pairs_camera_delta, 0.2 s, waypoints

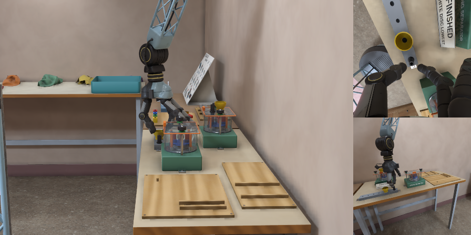R -65 39 1877, 7 98 17, 95 -1 -30, 27, tips 0 -26 176, 30 123 158, 0 24 178, -30 125 157. Camera 484, 0 -98 -20

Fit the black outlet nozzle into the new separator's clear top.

position x=+0 y=+12 z=+2 rotation rx=+0.0 ry=-0.5 rz=-0.1 grip=+1 thumb thumb_x=+0 thumb_y=+0 thumb_z=+0 index index_x=+0 index_y=+2 index_z=-2 middle middle_x=+0 middle_y=+0 middle_z=+0 ring ring_x=+0 ring_y=+0 ring_z=+0
